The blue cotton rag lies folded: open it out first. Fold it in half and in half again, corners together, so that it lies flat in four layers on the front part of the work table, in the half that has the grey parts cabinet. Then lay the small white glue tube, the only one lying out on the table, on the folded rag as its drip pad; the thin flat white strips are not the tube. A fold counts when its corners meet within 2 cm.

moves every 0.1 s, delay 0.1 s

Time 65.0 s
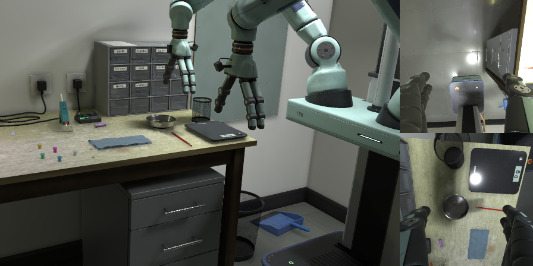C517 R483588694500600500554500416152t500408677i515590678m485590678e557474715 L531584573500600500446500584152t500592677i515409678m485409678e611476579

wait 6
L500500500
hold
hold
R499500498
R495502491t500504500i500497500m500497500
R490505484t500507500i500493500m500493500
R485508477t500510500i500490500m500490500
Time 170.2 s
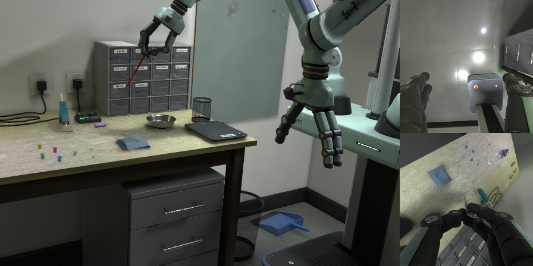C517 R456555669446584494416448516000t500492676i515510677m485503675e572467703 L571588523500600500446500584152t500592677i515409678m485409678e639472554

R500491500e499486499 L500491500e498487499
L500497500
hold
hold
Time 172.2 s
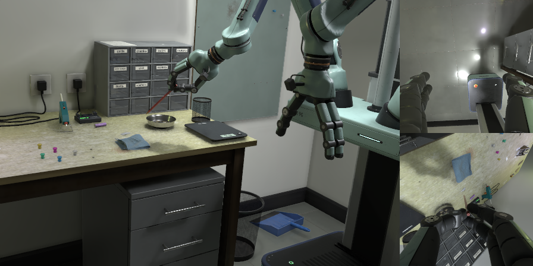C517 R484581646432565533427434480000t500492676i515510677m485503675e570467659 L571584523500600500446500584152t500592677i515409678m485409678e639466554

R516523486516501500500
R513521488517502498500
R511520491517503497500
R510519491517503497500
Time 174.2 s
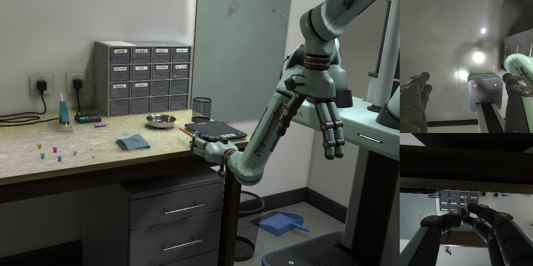C517 R507623628447496584416500446000t500492676i515510677m485503675e582549596 L571584523500600500446500584152t500592677i515409678m485409678e639466554

R500512501
hold
R500501500
hold
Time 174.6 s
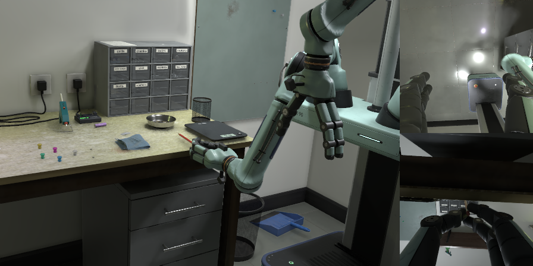C517 R507628628446496584416499446000t500492676i515510677m485503675e581554596 L571584523500600500446500584152t500592677i515409678m485409678e639466554

hold
R500501500i500481491
R500503500
R500505500
R499506500
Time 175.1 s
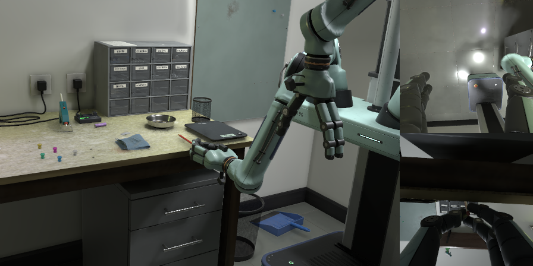C517 R507629628446497584416499446000t500492676i515510677m485503675e581554596 L571584523500600500446500584152t500592677i515409678m485409678e639466554

R500505500
R500505500
R500504500
hold
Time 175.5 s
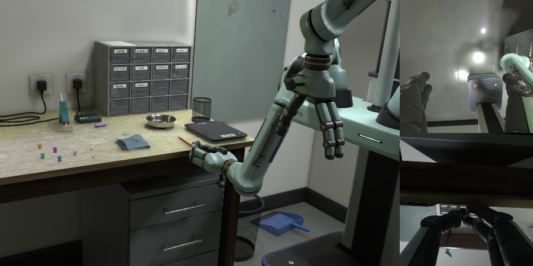C517 R507631628446497584416499446000t500492676i515510677m485503675e581557596 L571584523500600500446500584152t500592677i515409678m485409678e639466554

hold
Rt500513494
Rt500506497i500491496m500497498
Rt500499500i500499500m500501500
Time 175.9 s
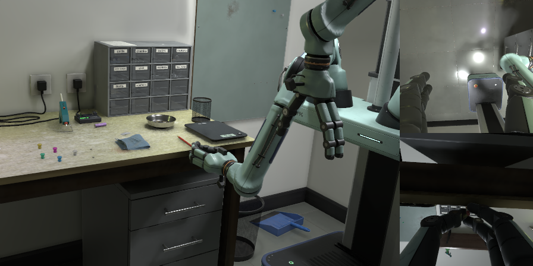C517 R507631628446497584416499446000t500492676i515510677m485503675e581557596 L571584523500600500446500584152t500592677i515409678m485409678e639466554

Ri500501500
Rm500501500
Rt500500499i500500499m500501500
Rt500499500i500501499m500502500
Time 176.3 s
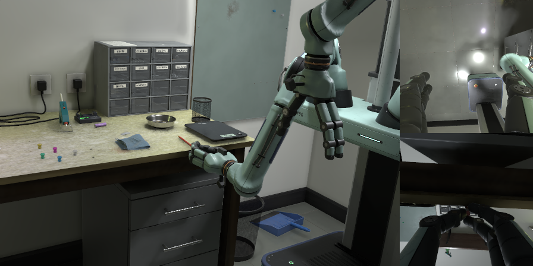C517 R507631628446497584416499446000t500490676i515513678m485504675e581557596 L571584523500600500446500584152t500592677i515409678m485409678e639466554

Rt500494499i500505499m500506500
Rt500488500i500510500m500512502
Rm500512502
Rt500494501i500505501m500510502
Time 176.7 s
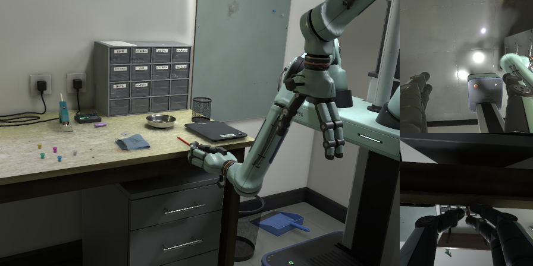C517 R507631628446497584416499446011t500482676i515519677m485511676e581557596 L571584523500600500446500584152t500592677i515409678m485409678e639466554

Ri500500501
Ri500497501m500503501
hold
Ri500498500
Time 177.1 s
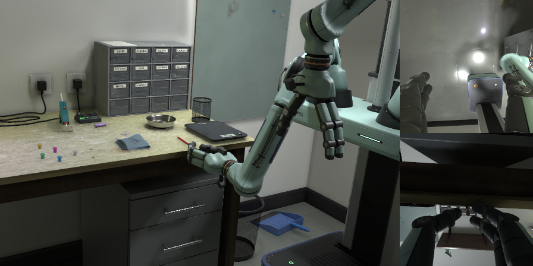C517 R507631628446497584416499446019t500479677i515521679m485519678e581557596 L571584523500600500446500584152t500592677i515409678m485409678e639466554

hold
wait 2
R505500493
R509499485
R511498482499500499500
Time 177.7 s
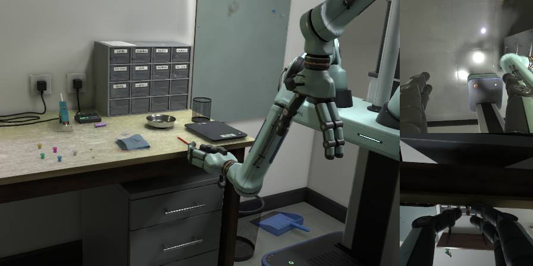C517 R507631627446497584416499446018t500479677i515519679m485519678e582558596 L571584523500600500446500584152t500592677i515409678m485409678e639466554

R511497486497501497500e501489499
R510493494492503495500e493470501
R508489501487505493500
R506488504487505492500
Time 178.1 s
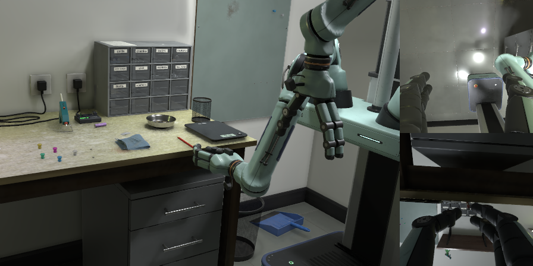C517 R512630621448504585415500448018t500479677i515519679m485519678e583552595 L571584523500600500446500584152t500592677i515409678m485409678e639467554

R504491506490504493500
R500495508
R496498510498501499500
R494500511
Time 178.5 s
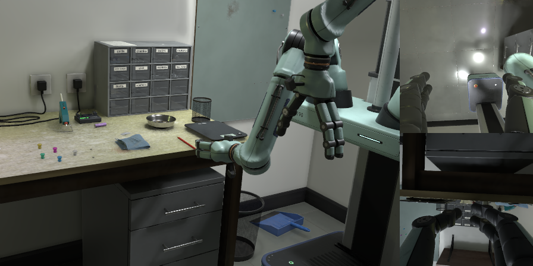C517 R514626624453520586412500452018t500479677i515519679m485519678e577537598 L571584523500600500446500584152t500592677i515409678m485409678e639466554

R493500512
R493500512
R492500513
R492500513i500501500
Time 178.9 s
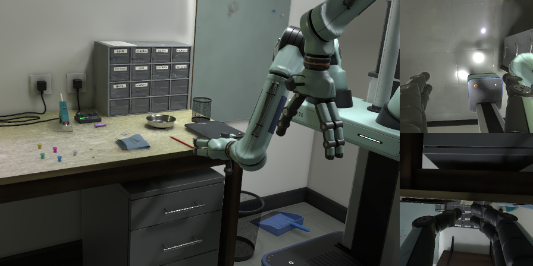C517 R511627628453521586412499452018t500479677i515518678m485519678e575535600 L571584522500600500446500584152t500592677i515409678m485409678e639466554

R493500512
R493499511
R493499511
R493500512
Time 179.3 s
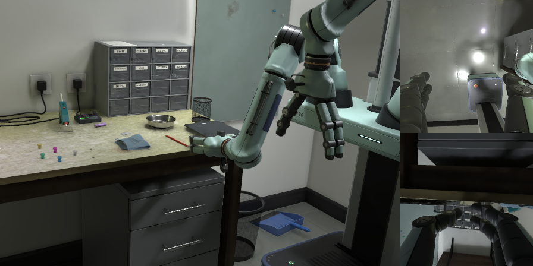C517 R508627634453521586412499453018t500479677i515519678m485519678e572534602 L571584523500600500446500584152t500592677i515409678m485409678e639466554

R494500511
R497500507
hold
hold
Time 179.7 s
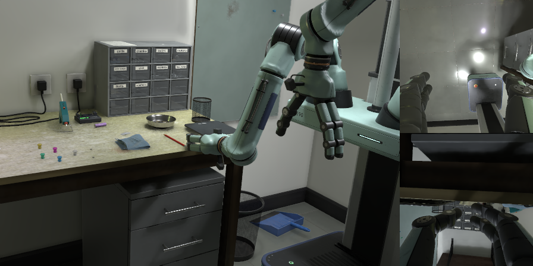C517 R506627638453521586412499453018t500479677i515519678m485519678e570533603 L571584523500600500446500584152t500592677i515409678m485409678e639466554

hold
R502494499
R504487499
R504484499499500499500
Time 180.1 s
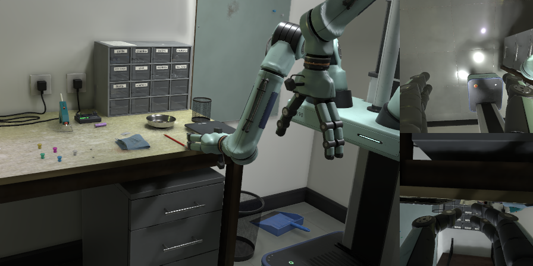C517 R506625638453521586412499452018t500479677i515519678m485519678e570532603 L571584523500600500446500584152t500592677i515409678m485409678e639466554

R502483499497499498500
R498482501493498496500e493463515
R495480502490497493500
R493479503489497492500
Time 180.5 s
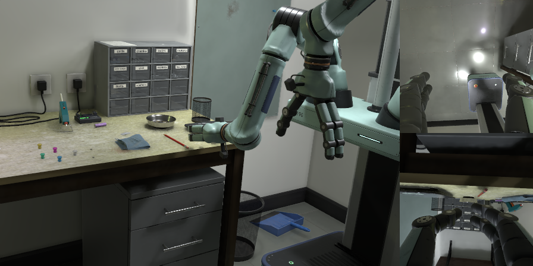C517 R507619638452527584413500451018t500479677i515519678m485519678e570521606 L571584522500600500446500584152t500592677i515409678m485409678e639466554

R493479503488496492500
R494478503488496493500
R494479503488497493500
R495483502490497494500
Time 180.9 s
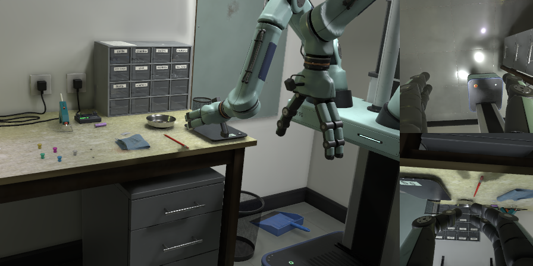C517 R504609639452548573416500445018t500479677i515519678m485519678e566500619 L571584523500600500446500584152t500592677i515409678m485409678e639466554

R496488502493498495500
R498493501
R499497500499500499500
hold
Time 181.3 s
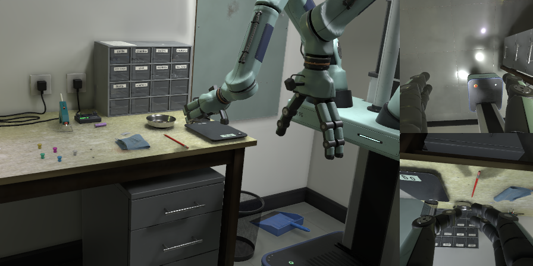C517 R502605639453557567418499443018t500479677i515519678m485519678e565489629 L571584523500600500446500584152t500592677i515409678m485409678e639466554

hold
Ri500501500m500501500
Rt500490503i500510503m500511503
Rt500471507i500529506m500529506
Rt500443504i500553504m500551505
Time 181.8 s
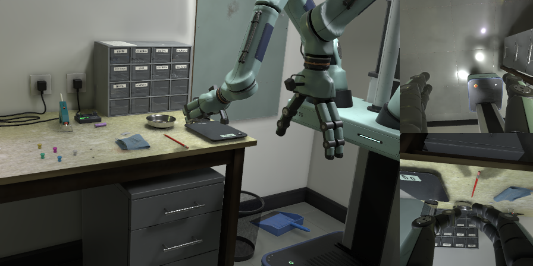C517 R502605639453558567418499443027t500474678i515524680m485524680e565489629 L571584523500600500446500584152t500592677i515409678m485409678e639466554

Rt500443498i500554499m500552500
Rt500458494i500541495m500541495
Rt500479494i500526494m500527493
Rt500489496
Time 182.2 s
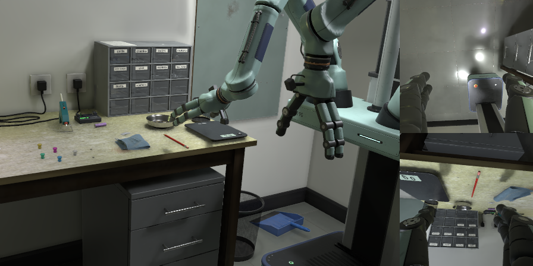C517 R502605639453558567418499443137t500417680i515577682m485576683e565489629 L571584523500600500446500584152t500592677i515409678m485409678e639466554

hold
R499500501500499500500t500500499i500500499m500500499
R493499503499496497500t500505500i500495500m500494500
R486498506497492494500t500509500i500491500m500491500
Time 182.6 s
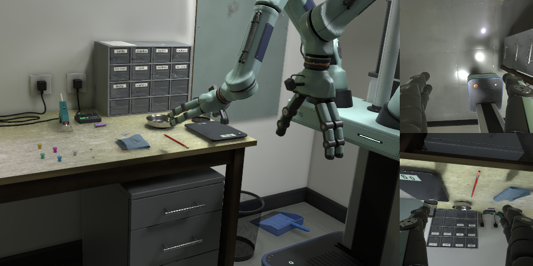C517 R502605640453558566418500442152t500409676i515589678m485589678e565489629 L571584523500600500446500584152t500592677i515409678m485409678e639466554

R481497508495489493500t500510500i500490500m500490500
R478497509495487492500t500511500i500490500m500490500
R477497509495487492500t500509500i500490499m500489500
R477497509495487492500t500507500i500490500m500489500
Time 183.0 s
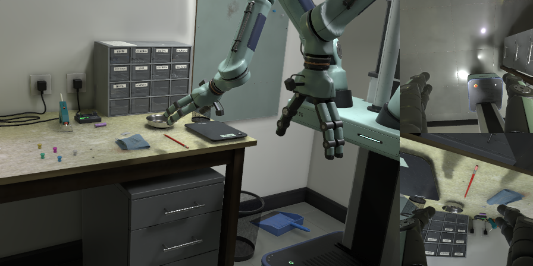C517 R493604643449567554429504429133t500421677i515577679m485576678e561483639 L571584523500600500446500584152t500592677i515409678m485409678e639466554

R477496510495487492500t500506500i500490500m500489500
R477496510494487491500t500506500i500490500m500489500
R478497509494487491500t500507500i500489500m500489500
R478497509495487492500t500507500i500489500m500489500
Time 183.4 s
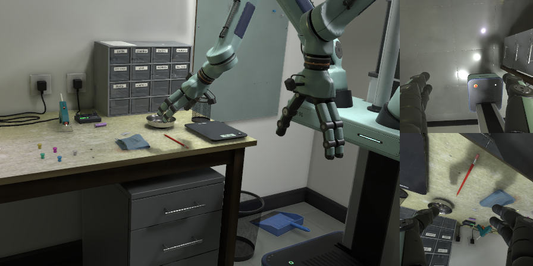C517 R484603647450577539445506417112t500429677i515565678m485563678e557478654 L571584523500600500446500584152t500592677i515409678m485409678e639466554

R477498509495487492500t500508500i500489500m500488500
R477499509494487492500t500508500i500489500m500488500
R478500509494487492500t500509500i500489498m500488495
R479500509495487491500t500509500i500488493m500488490
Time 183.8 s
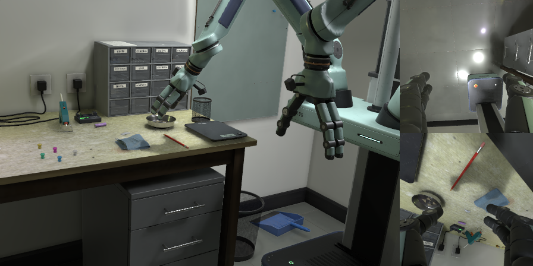C517 R474603650453585523463504407090t500438677i515552678m485549678e553476669 L571584523500600500446500584152t500592677i515409678m485409678e639466554

R479501508495487491500t500509500i500488488m500489485
R479503508495487492500t500509500i500489484m500490486
R479504509496487493500t500509496i500490488m500490491
R480504508498486493500t500510490i500490493m500490496
